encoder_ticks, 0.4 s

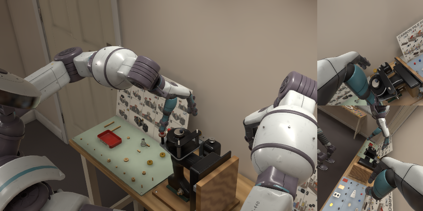R joints 126 65 -79 89 116 -94 -55, 686 -416 1167, -2 -17 -99, 10 98 -17, 4, tips 22 40 153, 24 76 155, 8 54 93. L joints 118 22 -73 114 58 -104 83, 662 -91 1134, 1 0 -100, -100 0 -1, 119, tips 21 14 152, 34 -130 154, 9 -128 155. Torso joints 424. Base. Camera -111 -908 1948, 53 63 -56, 75 -67 -4
3486,2792,1152,3055,3373,981,1419,4,22,40,153,24,76,155,8,54,93,3389,2295,1221,3346,2706,863,2987,119,21,14,152,34,-130,154,9,-128,155,424,0,0,2048

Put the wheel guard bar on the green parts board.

3486,2792,1152,3055,3374,981,1418,4,22,40,153,23,75,155,8,54,93,3411,2279,1173,3328,2711,898,3014,119,21,14,152,34,-130,154,9,-130,155,424,0,0,2048
